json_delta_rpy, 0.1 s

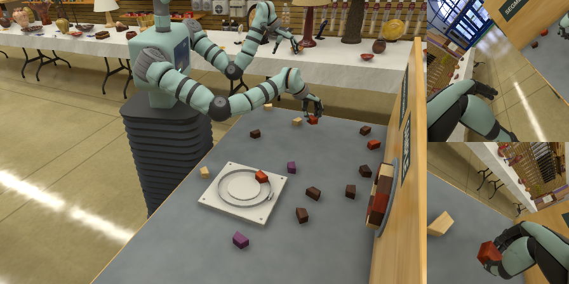R 646 -111 79, 12 -18 -98, 84 54 1, 20, tips 12 24 104, 19 55 105, 4 56 105. L 520 210 238, 0 0 -100, -100 0 0, 81, tips 13 10 103, 18 -89 104, 3 -90 105. Base. Camera 551 -1176 676, -24 79 -56, 97 24 -8

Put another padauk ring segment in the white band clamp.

{"right": {"position": {"x": -10.4, "y": -23.8, "z": -0.2}, "rotation": {"roll": 0.1, "pitch": 0.2, "yaw": -5.9}, "grip": 0.06}}
